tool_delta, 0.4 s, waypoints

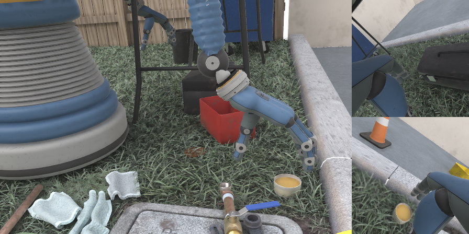R 231 446 811, 2 100 -1, 95 -2 -30, 154, tips 26 -17 196, 37 167 198, 7 168 200, -22 168 194. L -114 249 1796, 0 100 0, -87 0 -49, 154, tips 26 17 196, 37 -167 198, 7 -168 200, -22 -169 194. Camera 561, -3 35 93, 100 8 0

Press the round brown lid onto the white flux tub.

R517521513496500506500t500500500i500500500m500500500r500500500 L500500500500500500500
